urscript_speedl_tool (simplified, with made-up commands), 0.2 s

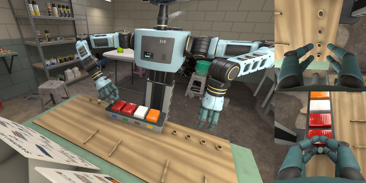R -110 364 592, 57 79 -23, -38 0 -93, 0, tips 18 -9 128, 19 5 127, -19 14 131, -19 -14 130. L 290 345 409, 0 100 0, 38 0 92, 34, tips 19 25 131, 19 -25 131, -19 -25 131, -19 25 131. Base. Camera 464, 2 47 89, 100 -4 0

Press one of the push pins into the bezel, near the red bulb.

right: speedl(in_tool([0.000, 0.001, 0.008, 0.00, 0.00, 0.00]), a=5)
right: rq_move(255)
right: set_thumb([0.000, 0.000, 0.000])
right: set_index([0.000, 0.000, 0.000])
right: set_middle([0.000, 0.000, 0.000])
right: set_ring([0.000, 0.000, 0.000])
left: speedl(in_tool([0.000, 0.000, 0.000, 0.00, 0.00, 0.00]), a=5)
left: rq_move(178)
left: set_thumb([0.000, 0.000, 0.000])
left: set_index([0.000, 0.000, 0.000])
left: set_middle([0.000, 0.000, 0.000])
left: set_ring([0.000, 0.000, 0.000])
set_base([0.000, 0.000, 0.00])
